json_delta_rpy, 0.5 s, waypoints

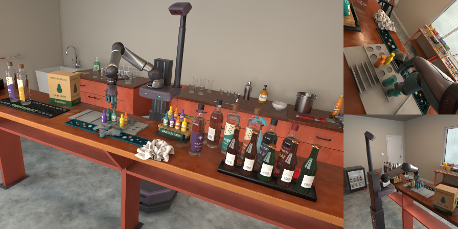R 545 -62 127, 0 1 -100, 84 54 0, 27, tips 15 26 124, 24 68 126, 6 68 125, -10 41 66, -21 39 59. Base. Camera 1826 819 674, -88 -32 -35, -37 92 9

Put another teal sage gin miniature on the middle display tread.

{"arm": {"position": {"x": 1.1, "y": 1.3, "z": -27.9}, "rotation": {"roll": -0.3, "pitch": -0.3, "yaw": 0.0}, "thumb": {"thumb_x": -0.1, "thumb_y": 0.1, "thumb_z": 0.0}, "index": {"index_x": 0.0, "index_y": 0.9, "index_z": 0.0}, "middle": {"middle_x": 0.0, "middle_y": 0.6, "middle_z": 0.1}, "ring": {"ring_x": 0.0, "ring_y": 0.0, "ring_z": 0.1}, "little": {"little_x": 0.1, "little_y": -0.6, "little_z": -0.6}}, "base": {"forward": 0.0, "left": 0.1, "turn_left": 0.0}}
